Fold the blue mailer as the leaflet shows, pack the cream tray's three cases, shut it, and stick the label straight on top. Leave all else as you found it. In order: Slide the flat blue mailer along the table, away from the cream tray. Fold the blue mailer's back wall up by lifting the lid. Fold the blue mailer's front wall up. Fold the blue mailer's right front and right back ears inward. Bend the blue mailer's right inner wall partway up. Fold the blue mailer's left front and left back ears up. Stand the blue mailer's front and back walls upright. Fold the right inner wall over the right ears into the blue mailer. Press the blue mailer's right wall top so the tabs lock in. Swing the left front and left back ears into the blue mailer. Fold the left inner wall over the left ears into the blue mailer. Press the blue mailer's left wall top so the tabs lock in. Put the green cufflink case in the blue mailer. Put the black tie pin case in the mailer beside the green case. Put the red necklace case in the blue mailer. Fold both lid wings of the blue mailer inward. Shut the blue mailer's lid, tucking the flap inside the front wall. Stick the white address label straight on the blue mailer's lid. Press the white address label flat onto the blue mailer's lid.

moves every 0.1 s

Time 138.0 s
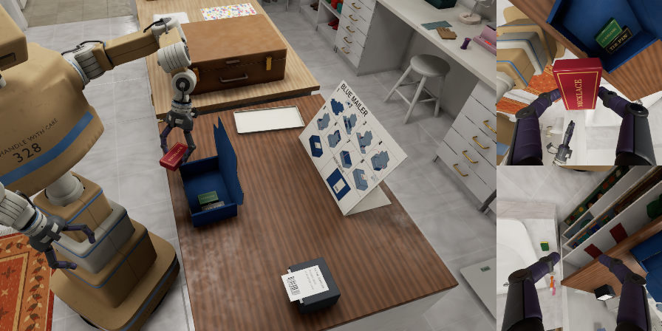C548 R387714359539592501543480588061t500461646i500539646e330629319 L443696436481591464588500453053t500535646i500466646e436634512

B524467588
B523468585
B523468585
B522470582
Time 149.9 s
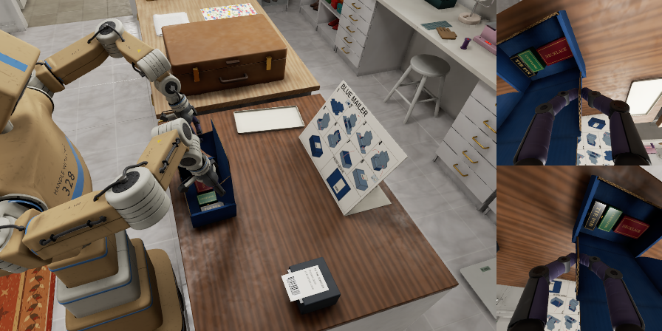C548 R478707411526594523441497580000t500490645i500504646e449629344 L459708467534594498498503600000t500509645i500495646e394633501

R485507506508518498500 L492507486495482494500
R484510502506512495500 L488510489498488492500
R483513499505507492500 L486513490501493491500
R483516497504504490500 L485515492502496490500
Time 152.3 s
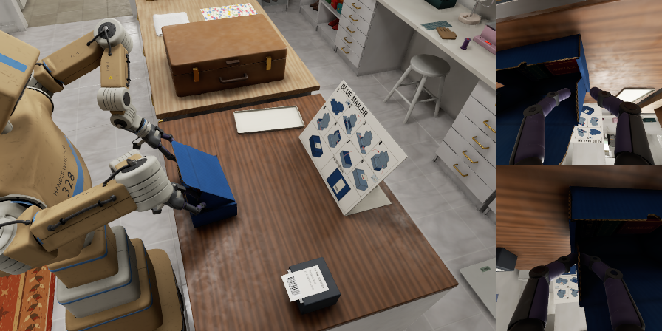C548 R464724409561573532462492592000t500491645i500505646e447636359 L438718460560580505487504599035t500527646i500475646e396630496

L490481525504531510500i500491500
L496479529505538508500
L505473524505543503500t500501500
L514467517506547497500t500501500
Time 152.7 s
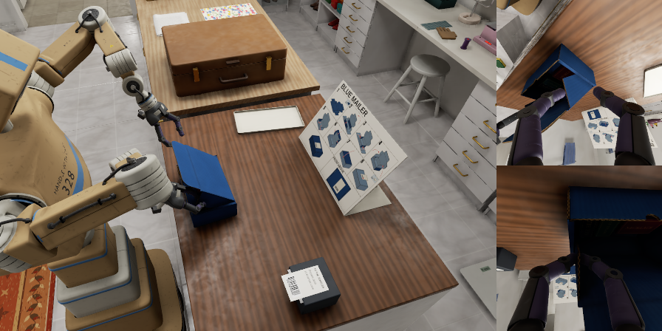C548 R464723410561573531462492592000t500491645i500505646e447636359 L437710469549586484534498594044t500530646i500470646e374632522

L522462509507549492500
L526460502507549490500e495491500
L525467488505541491500
L523476473504530493500
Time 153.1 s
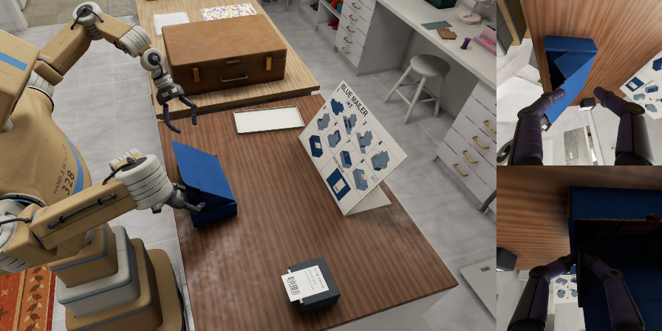C548 R464724409561573531462492592000t500491645i500505646e447636359 L448694468539582459586483548045t500531646i500470646e370630523

L521487455503517496500
L520495441502507499500
L519501433503502501500
L518501431504500501500e540493445
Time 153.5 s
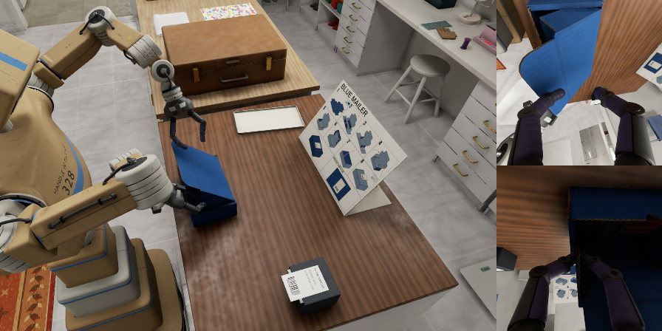C548 R464724409561573531462492592000t500491645i500505646e447636359 L458693443535584458591481537045t500531646i500470646e386627508

L515501438505498500500e531492445
L511502445505498499500e525494446
L506503458504499499500
Rt500507497i500489494 L502505469503500500500
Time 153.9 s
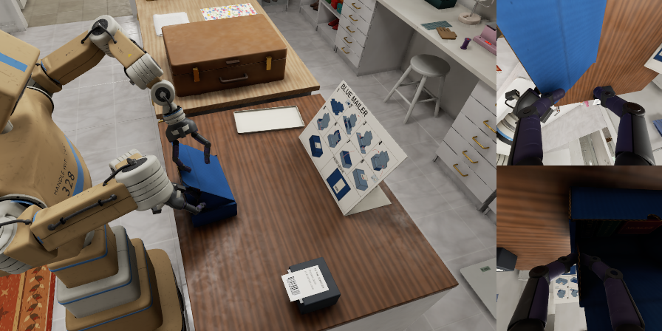C548 R464724409561573531462492592000t500491645i500505646e447636359 L462694422535587465590478537045t500531646i500470646e397624487

Rt500503499i500496498 L499503483
R498500500499499500500t500499500i500501500
R497501499497496501500t500497500i500503500 L498499500
R495502498495492502500t500495500i500505500
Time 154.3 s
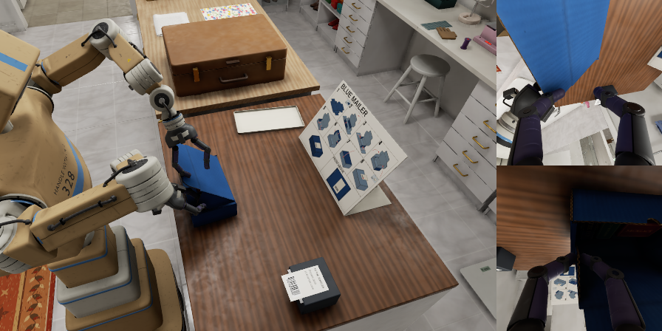C548 R463724409560574531460494591001t500488646i500506646e447636358 L462695420535587465590478537045t500531646i500470646e398624482

R494503495493487504500t500484500i500517500
R494505493491482505500t500485500
R497505493492476504500t500492500
R500505494495470504500e510509441
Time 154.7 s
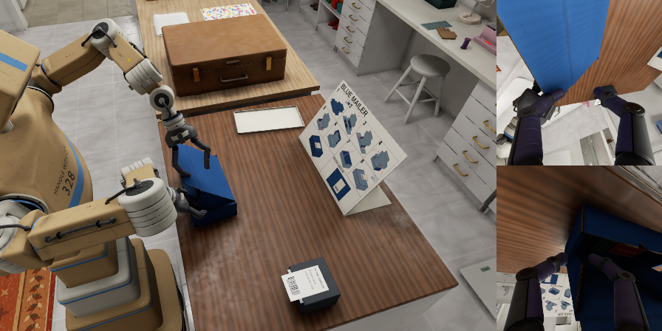C548 R461727407544581538434501575031t500474646i500522646e451637345 L462695420535587465590478537045t500531646i500470646e398624482

R505504497501466503500i500503501e507519430 Li500499501
R510502499507463501500e501526426
R512501500515466499500
R511502501522471499500
